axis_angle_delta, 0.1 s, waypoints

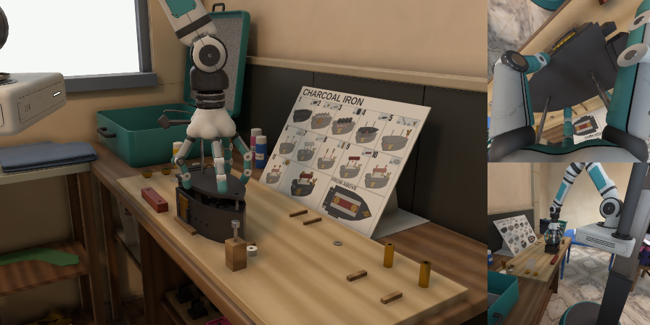R 501 8 124, 1 0 -100, 91 42 1, 109, tips 0 -59 147, 113 -39 128, 41 53 148, -38 49 147, -115 -39 127. Base. Camera 473 -900 428, 10 95 -29, 99 -10 -1

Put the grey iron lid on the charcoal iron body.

position: 0.0 0.0 -0.8; rotation: 0.05 0.80 0.60 0.6; gripper: 9.4; thumb: 0.0 2.5 -0.5; index: 0.2 0.0 -0.2; middle: 0.0 -1.7 -0.1; ring: 0.2 -2.4 -0.4; little: 0.0 0.0 0.0
base: 0.0 0.0 0.0
